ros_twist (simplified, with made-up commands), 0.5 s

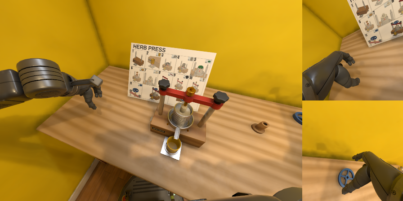R 350 -811 113, 0 1 -100, 58 -81 -1, 96, tips 15 -12 123, 24 105 125, 7 106 126, -10 40 66, -21 39 60. L 419 200 144, 0 0 -100, -100 0 0, 52, tips 15 -13 125, 24 -80 126, 7 -80 125, -10 -40 66, -22 -40 60. Base. Head -5 45. Camera 104 -9 488, 65 -6 -76, -8 -100 0

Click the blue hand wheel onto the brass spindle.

right_twist: {linear: {x: -0.048, y: -0.045, z: -0.107}, angular: {x: 0.00, y: 0.00, z: 0.03}}
right_gripper: {position: 0.096}
right_thumb: {thumb_x: 0.000, thumb_y: 0.000, thumb_z: 0.000}
right_index: {index_x: 0.000, index_y: 0.000, index_z: 0.000}
right_middle: {middle_x: 0.000, middle_y: 0.000, middle_z: 0.000}
right_ring: {ring_x: 0.000, ring_y: 0.000, ring_z: 0.000}
right_little: {little_x: 0.000, little_y: 0.000, little_z: 0.000}
left_twist: {linear: {x: -0.001, y: 0.000, z: 0.000}, angular: {x: 0.00, y: 0.00, z: 0.00}}
left_gripper: {position: 0.052}
left_thumb: {thumb_x: 0.000, thumb_y: 0.000, thumb_z: 0.000}
left_index: {index_x: 0.000, index_y: 0.000, index_z: 0.000}
left_middle: {middle_x: 0.000, middle_y: 0.000, middle_z: 0.000}
left_ring: {ring_x: 0.000, ring_y: 0.000, ring_z: 0.000}
left_little: {little_x: 0.000, little_y: 0.000, little_z: 0.000}
cmd_vel: {linear: {x: 0.000, y: 0.000}, angular: {z: 0.000}}
head: {pan: 0.00, tilt: 0.00}
